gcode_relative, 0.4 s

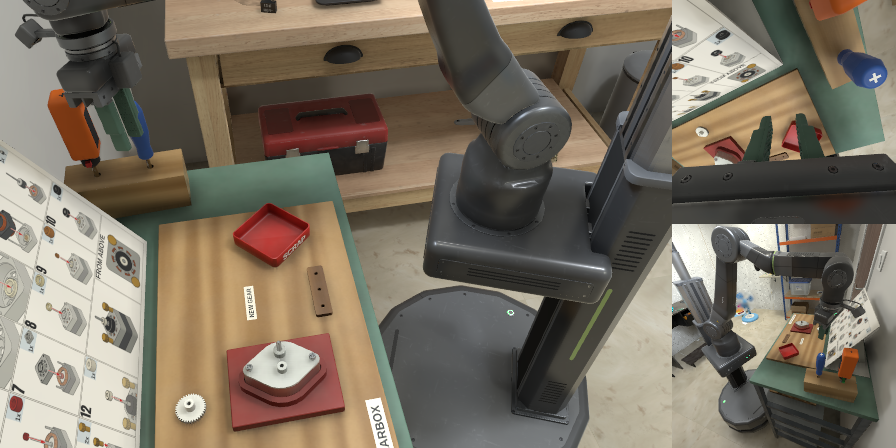R 596 220 1063, -13 9 -99, 2 -100 -9, 26. Base. Camera 178 780 1564, 15 -67 -73, -98 -22 0

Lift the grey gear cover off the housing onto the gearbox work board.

G91 G1 X-60.5 Y47.9 Z-20.5 A1.8 B5.7 C-14.8 S26.3
